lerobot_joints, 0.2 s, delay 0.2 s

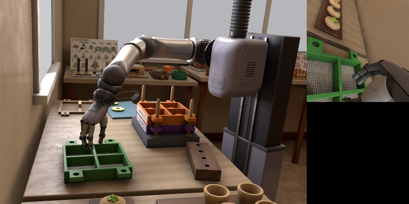R joints 95 6 70 61 -93 -41 27, 621 109 72, 0 0 -100, 83 56 0, 37, tips 13 14 104, 20 64 105, 5 64 105, -8 34 55. Torso joints 792. Base. Camera 889 912 420, -47 -85 -25, -88 47 7
{"j1.pos": 94.6, "j2.pos": 6.4, "j3.pos": 69.9, "j4.pos": 61.1, "j5.pos": -92.7, "j6.pos": -40.9, "j7.pos": 27.3, "grip.pos": 46, "thumb_x.pos": 12.5, "thumb_y.pos": 14.3, "thumb_z.pos": 104.3, "index_x.pos": 19.9, "index_y.pos": 64.4, "index_z.pos": 105.4, "middle_x.pos": 5.0, "middle_y.pos": 63.8, "middle_z.pos": 105.3, "ring_x.pos": -8.2, "ring_y.pos": 33.7, "ring_z.pos": 55.2, "t1.pos": 791.7, "forward.pos": 0.0, "left.pos": 0.0, "turn_left.pos": 0.0}

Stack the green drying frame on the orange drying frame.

{"j1.pos": 93.5, "j2.pos": 6.1, "j3.pos": 69.1, "j4.pos": 60.7, "j5.pos": -93.4, "j6.pos": -39.6, "j7.pos": 27.7, "grip.pos": 46, "thumb_x.pos": 12.6, "thumb_y.pos": 14.4, "thumb_z.pos": 104.3, "index_x.pos": 20.6, "index_y.pos": 64.3, "index_z.pos": 105.4, "middle_x.pos": 4.9, "middle_y.pos": 63.7, "middle_z.pos": 105.3, "ring_x.pos": -8.2, "ring_y.pos": 33.7, "ring_z.pos": 55.3, "t1.pos": 791.7, "forward.pos": -0.2, "left.pos": 0.1, "turn_left.pos": 0.0}
